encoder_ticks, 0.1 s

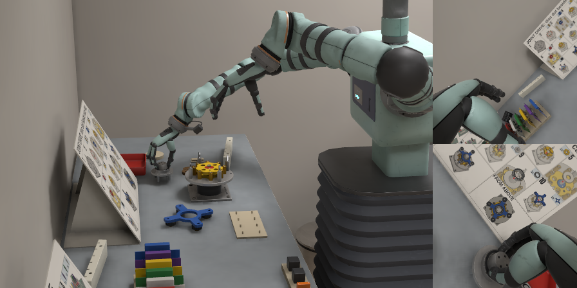R joints 53 62 -68 74 77 -37 32, 580 -361 59, 0 0 -100, 98 17 0, 23, tips 13 22 104, 17 57 105, 3 58 105. L joints 100 88 -70 126 110 -91 91, 437 239 404, 0 0 -100, -100 0 0, 81, tips 13 10 103, 18 -89 104, 3 -90 105. Torso joints 307. Base. Camera 646 1688 859, -11 -94 -34, -99 11 0
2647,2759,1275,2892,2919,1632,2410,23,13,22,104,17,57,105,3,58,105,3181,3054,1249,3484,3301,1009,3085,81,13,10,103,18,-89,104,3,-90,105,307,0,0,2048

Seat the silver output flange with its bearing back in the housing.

2661,2785,1282,2927,2933,1604,2427,9,14,33,102,17,50,104,3,53,104,3181,3055,1249,3485,3301,1009,3085,81,13,10,103,18,-89,104,3,-90,105,307,0,0,2048
